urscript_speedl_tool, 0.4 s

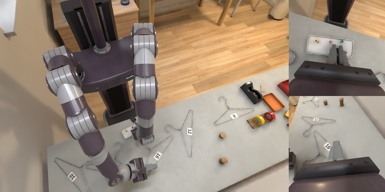R 39 851 92, 79 58 22, 26 0 -97, 0. L -50 916 310, -23 85 48, 90 0 43, 9. Base. Camera 1739, -1 86 51, 100 1 0

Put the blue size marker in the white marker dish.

speedl(in_tool([0.000, 0.001, -0.001, 0.00, 0.00, 0.00]), a=5) # right
rq_move(146) # right
speedl(in_tool([0.000, 0.000, 0.000, 0.00, 0.00, 0.00]), a=5) # left
rq_move(214) # left
set_base([0.000, 0.000, 0.000])
